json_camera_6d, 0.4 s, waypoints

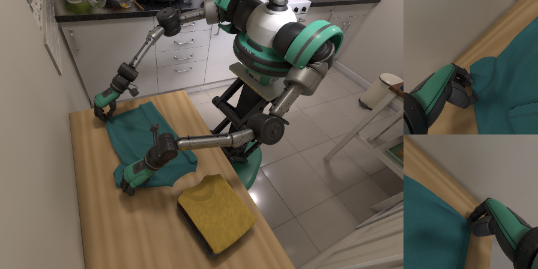R -406 -70 889, -20 71 68, -79 29 -54, 0, tips 12 47 121, 17 59 126, 4 56 126, -12 50 122, -27 51 110. L -221 168 722, -10 64 76, 93 -20 29, 30, tips 15 -25 124, 21 -69 125, 4 -70 125, -12 -70 122, -28 -72 110. Base. Camera 1485, 11 -64 -76
{"right": {"position": [-0.406, -0.070, 0.889], "rotation": [0.582, 0.645, -0.495, -0.787, 0.294, -0.543], "gripper": 0.000, "thumb": [0.012, 0.047, 0.121], "index": [0.017, 0.059, 0.126], "middle": [0.004, 0.056, 0.126], "ring": [-0.012, 0.050, 0.122], "little": [-0.027, 0.051, 0.110]}, "left": {"position": [-0.221, 0.168, 0.722], "rotation": [-0.342, -0.744, 0.573, 0.934, -0.203, 0.294], "gripper": 0.030, "thumb": [0.015, -0.025, 0.124], "index": [0.021, -0.069, 0.125], "middle": [0.004, -0.070, 0.125], "ring": [-0.012, -0.070, 0.122], "little": [-0.028, -0.072, 0.110]}, "base": [0.000, 0.000, 0.000]}

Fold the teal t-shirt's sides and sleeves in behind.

{"right": {"position": [-0.406, -0.070, 0.889], "rotation": [0.582, 0.645, -0.495, -0.787, 0.294, -0.542], "gripper": 0.000, "thumb": [0.019, 0.070, 0.109], "index": [0.019, 0.038, 0.117], "middle": [0.005, 0.045, 0.121], "ring": [-0.012, 0.050, 0.122], "little": [-0.027, 0.051, 0.110]}, "left": {"position": [-0.222, 0.169, 0.724], "rotation": [-0.327, -0.747, 0.579, 0.940, -0.191, 0.284], "gripper": 0.030, "thumb": [0.015, -0.024, 0.124], "index": [0.021, -0.069, 0.125], "middle": [0.004, -0.069, 0.125], "ring": [-0.012, -0.070, 0.122], "little": [-0.028, -0.072, 0.110]}, "base": [0.000, 0.000, 0.000]}
